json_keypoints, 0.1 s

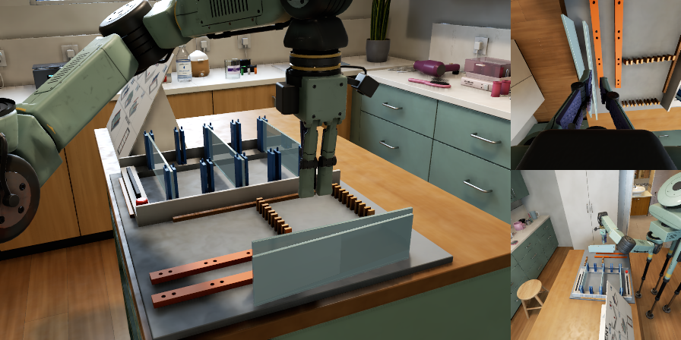R 586 -231 156, 0 0 -100, 44 90 0, 13. Base. Camera 149 -623 405, 60 71 -37, 75 -66 -3
{"arm": {"points": [586.2, -231.2, 275.8, 578.8, -245.4, 155.8, 593.4, -215.8, 155.9]}, "base": [0.0, 0.0, 0.000]}

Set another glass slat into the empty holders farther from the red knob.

{"arm": {"points": [576.2, -261.3, 258.2, 571.1, -277.3, 138.2, 581.6, -246.0, 138.1]}, "base": [-0.2, -0.1, 0.000]}
